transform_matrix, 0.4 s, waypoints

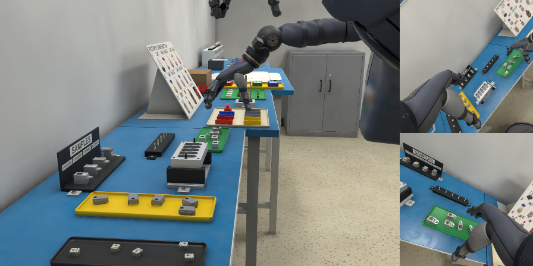R 524 -325 106, -2 18 -98, 98 20 2, 96, tips 15 -12 123, 21 106 124, 4 106 125, -13 107 122, -28 104 102. L 369 -57 358, 0 0 -100, -100 0 0, 96, tips 15 12 123, 21 -106 124, 4 -106 125, -13 -107 122, -28 -104 102. Base. Camera 73 739 331, 44 -86 -26, -89 -45 -1
right matrix: -0.199 0.980 -0.019 0.524 0.964 0.199 0.176 -0.325 0.176 0.016 -0.984 0.106; gripper: 0.096; thumb: 0.015 -0.012 0.123; index: 0.021 0.106 0.124; middle: 0.004 0.106 0.125; ring: -0.013 0.107 0.122; little: -0.028 0.104 0.102
left matrix: 0.000 -1.000 0.001 0.369 -1.000 0.000 0.001 -0.057 -0.001 -0.001 -1.000 0.358; gripper: 0.096; thumb: 0.015 0.012 0.123; index: 0.021 -0.106 0.124; middle: 0.004 -0.106 0.125; ring: -0.013 -0.107 0.122; little: -0.028 -0.104 0.102
base: 0.000 0.000 0.000

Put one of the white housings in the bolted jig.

right matrix: -0.330 0.944 0.003 0.560 0.944 0.330 0.003 -0.291 0.002 0.004 -1.000 0.080
left matrix: 0.000 -1.000 0.000 0.369 -1.000 0.000 0.000 -0.057 0.000 0.000 -1.000 0.357
